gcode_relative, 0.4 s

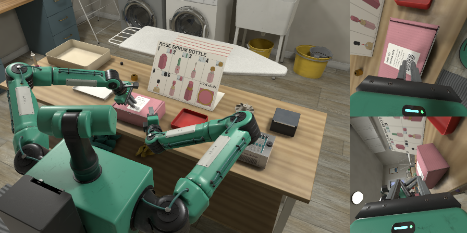R 587 101 153, 82 56 -9, -7 -5 -100, 46. L 667 253 109, 41 -20 -89, -91 -12 -39, 12. Base. Camera -327 -458 1045, 69 33 -65, 43 -90 -1

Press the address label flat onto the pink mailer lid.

T1 G91 G1 X-12.9 Y-34.1 Z18.1 A-0.1 B0.2 C0.0 S109.6
T2 G91 G1 X-61.8 Y57.8 Z35.1 A0.0 B0.0 C0.0 S92.5
